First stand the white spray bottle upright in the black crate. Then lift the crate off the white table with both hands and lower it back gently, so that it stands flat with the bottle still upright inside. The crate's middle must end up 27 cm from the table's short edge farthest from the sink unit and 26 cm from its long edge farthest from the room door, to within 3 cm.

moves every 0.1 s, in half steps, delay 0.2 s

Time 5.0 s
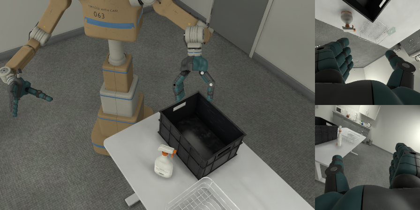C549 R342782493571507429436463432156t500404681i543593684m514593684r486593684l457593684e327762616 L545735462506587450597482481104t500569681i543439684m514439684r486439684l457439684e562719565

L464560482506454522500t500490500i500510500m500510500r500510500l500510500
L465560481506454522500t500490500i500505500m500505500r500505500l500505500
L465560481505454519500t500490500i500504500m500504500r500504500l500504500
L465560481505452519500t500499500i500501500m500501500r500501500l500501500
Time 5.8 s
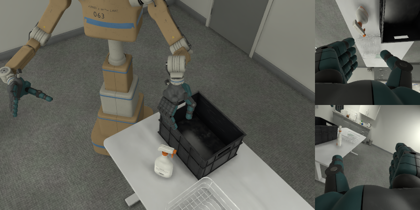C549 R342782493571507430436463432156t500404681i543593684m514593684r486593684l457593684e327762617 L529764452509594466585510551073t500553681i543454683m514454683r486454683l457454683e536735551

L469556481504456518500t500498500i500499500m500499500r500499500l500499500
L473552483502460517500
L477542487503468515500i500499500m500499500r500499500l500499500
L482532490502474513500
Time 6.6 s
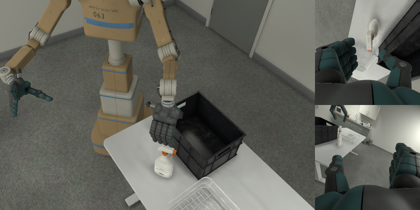C549 R342782493571507430436463432156t500404681i543593684m514593684r486593684l457593684e327762617 L519784445504597476546520586072t500551681i543453684m514453684r486453684l457453684e522735544

hold
hold
L501498503
hold
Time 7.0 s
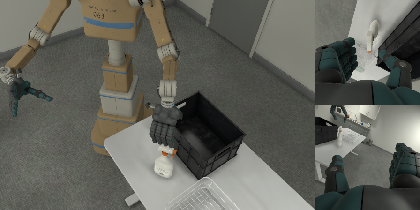C549 R342782493571507430436463432156t500404681i543593684m514593684r486593684l457593684e327762617 L518785445503597476545520587072t500551681i543453684m514453684r486453684l457453684e522735544

L501502503t500495500i500505500m500505500r500505500l500505500
L500514500
L500530500t500495500i500505500m500505500r500505500l500505500
L499542497t500495500i500505500m500505500r500505500l500505500
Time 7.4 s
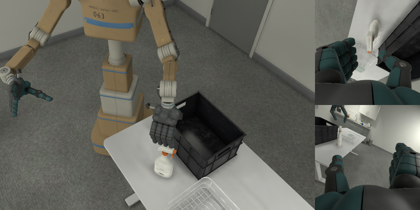C549 R342782493571507430436463432156t500404681i543593684m514593684r486593684l457593684e327762617 L519787445503597476545520587066t500548681i543456684m514456684r486456684l457456684e521735544

L499548497t500495500i500505500m500505500r500505500l500505500
L499548497t500495500i500505500m500505500r500505500l500505500
L499544497t500495500i500506500m500506500r500506500l500506500
L498538499t500494500i500506500m500506500r500506500l500506500
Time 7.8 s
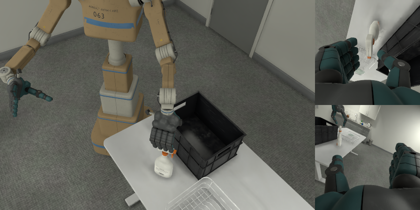C549 R342782493571507430436463432156t500404681i543593684m514593684r486593684l457593684e327762617 L518798443503597476545520587056t500544681i543461684m514461684r486461684l457461684e518736544

L498532499t500494500i500506500m500506500r500506500l500506500
L500526500t500494500i500506500m500506500r500506500l500506500
L501520503t500494500i500506500m500506500r500506500l500506500
L500512504t500494500i500506500m500506500r500506500l500506500
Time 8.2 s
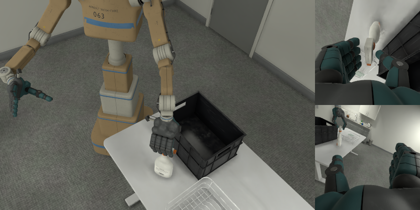C549 R342782493571507430436463432156t500404681i543593684m514593684r486593684l457593684e327762617 L518806442503597476545520587044t500538681i543469684m514469684r486469684l457469684e515734542

L501506507t500494500i500506500m500506500r500506500l500506500
L501500507t500494500i500506500m500506500r500506500l500506500
Lt500494500i500506500m500506500r500506500l500506500
Lt500494500i500506500m500506500r500506500l500506500
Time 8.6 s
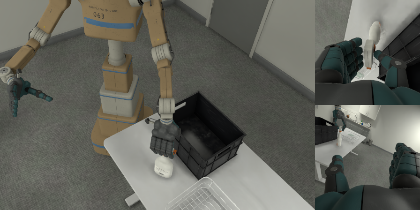C549 R342782493571507430436463432156t500404681i543593684m514593684r486593684l457593684e327762617 L518809441503597476545520587031t500532681i543476684m514476684r486476684l457476684e514733541

Lt500500499i500506500m500506500r500506500l500506500
Li500506500m500506500r500506500l500506500
L498494508i500506500m500506500r500506500l500506500
Li500506500m500506500r500506500l500506500
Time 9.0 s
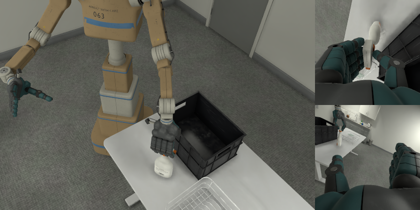C549 R342782493571507430436463432156t500404681i543593684m514593684r486593684l457593684e327762617 L518809441503597476545520587022t500531681i543483684m514483684r486483684l457483684e514733541

Li500500499m500500499r500500499l500506500
Lt500499500l500507499
Lt500495499i500503499m500503499r500503499l500503499
Lt500486496i500507498m500507498r500507498l500507498
Lt500477492i500511496m500511496r500511496l500511496
Lt500475491i500511496m500511496r500511496l500511496
hold
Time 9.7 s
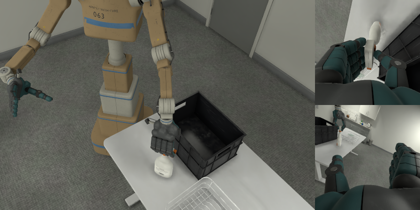C549 R342782493571507430436463432156t500404681i543593684m514593684r486593684l457593684e327762617 L518809441503597476545520587018t500531680i543487683m514487683r486487683l457487683e513734541

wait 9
L501492510
L501490510
hold
hold
L501480510500502500500
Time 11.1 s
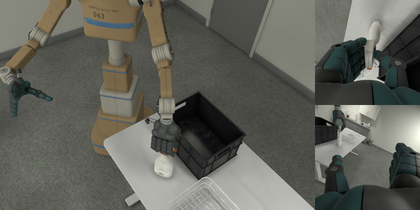C549 R342782493571507430436463432156t500404681i543593684m514593684r486593684l457593684e327762617 L518809441503597476545520587018t500532680i543487683m514487683r486487683l457487683e514734542

L504468514
L507452513498502499500
L507436516
L511424517500502500500
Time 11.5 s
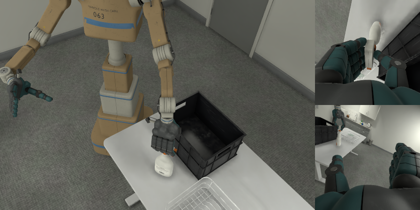C549 R342782493571507430436463432156t500404681i543593684m514593684r486593684l457593684e327762617 L519806442503597476546520586018t500532680i543487684m514487684r486487684l457487684e517737544

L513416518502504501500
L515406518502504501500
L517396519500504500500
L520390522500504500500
